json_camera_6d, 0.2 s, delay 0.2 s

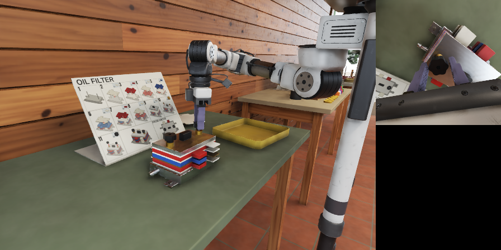R 36 -5 772, -1 96 29, 16 29 -94, 43. Base. Camera 346, 2 -96 -29
{"arm": {"position": [0.036, -0.005, 0.772], "rotation": [0.987, -0.032, 0.157, 0.160, 0.286, -0.945], "gripper": 0.043}, "base": [0.000, 0.000, 0.000]}

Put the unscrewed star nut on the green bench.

{"arm": {"position": [0.036, -0.005, 0.772], "rotation": [0.707, 0.214, -0.675, -0.707, 0.191, -0.680], "gripper": 0.043}, "base": [0.000, 0.000, 0.000]}
